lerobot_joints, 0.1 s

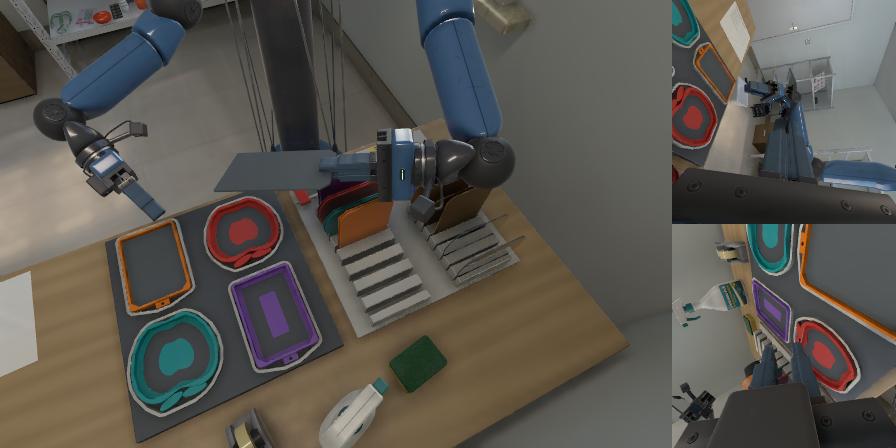R joints 50 -1 88 56 -83 3, 457 -377 151, 69 47 -56, -49 -27 -83, 20. L joints -7 44 31 79 -101 143, 579 -60 317, -34 -93 -13, -38 1 93, 1. Torso joints 830. Base. Camera 901 -142 741, -47 14 -87, 29 96 0
{"right_j1.pos": 49.9, "right_j2.pos": -0.9, "right_j3.pos": 87.5, "right_j4.pos": 56.2, "right_j5.pos": -83.2, "right_j6.pos": 3.4, "right_grip.pos": 21, "left_j1.pos": -6.7, "left_j2.pos": 44.3, "left_j3.pos": 31.4, "left_j4.pos": 79.4, "left_j5.pos": -100.9, "left_j6.pos": 142.7, "left_grip.pos": 2, "t1.pos": 830.3, "forward.pos": 0.0, "left.pos": 0.0, "turn_left.pos": 0.0}

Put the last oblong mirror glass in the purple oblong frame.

{"right_j1.pos": 47.4, "right_j2.pos": 1.8, "right_j3.pos": 84.1, "right_j4.pos": 68.7, "right_j5.pos": -89.9, "right_j6.pos": -5.0, "right_grip.pos": 21, "left_j1.pos": -7.0, "left_j2.pos": 44.7, "left_j3.pos": 29.6, "left_j4.pos": 80.6, "left_j5.pos": -101.6, "left_j6.pos": 142.9, "left_grip.pos": 0, "t1.pos": 830.3, "forward.pos": 0.0, "left.pos": -0.2, "turn_left.pos": 0.0}
